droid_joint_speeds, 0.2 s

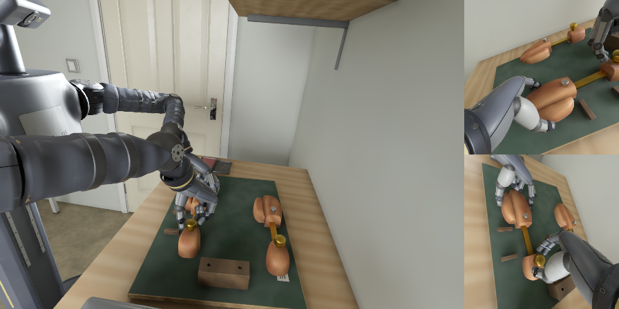R joints 107 39 -110 107 -90 51 -159, 514 -92 81, -11 -13 -99, 66 73 -17, 34, tips 15 22 125, 24 71 125, 6 71 126, -10 40 66, -22 40 59. L joints 77 50 -91 125 41 -65 95, 493 93 32, 1 -33 -94, -100 -5 0, 77, tips 15 -3 125, 24 -96 126, 6 -95 125, -10 -43 56, -22 -42 51. Torso joints 676. Base. Camera 616 -517 461, -3 91 -41, 99 7 8

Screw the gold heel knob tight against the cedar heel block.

[-0.01, 0.01, 0.00, 0.00, 0.00, -0.01, -0.04, 0.64, 0.000, 0.000, 0.000, 0.000, 0.000, 0.000, 0.000, 0.000, 0.000, 0.000, 0.000, 0.000, 0.000, 0.000, 0.000, 0.00, -0.01, 0.00, 0.00, 0.00, 0.00, 0.00, 0.35, 0.000, 0.000, 0.000, 0.000, 0.000, 0.000, 0.000, 0.000, 0.000, 0.000, 0.000, 0.000, 0.000, 0.000, 0.000, 0.000, 0.000, 0.000, 0.00]
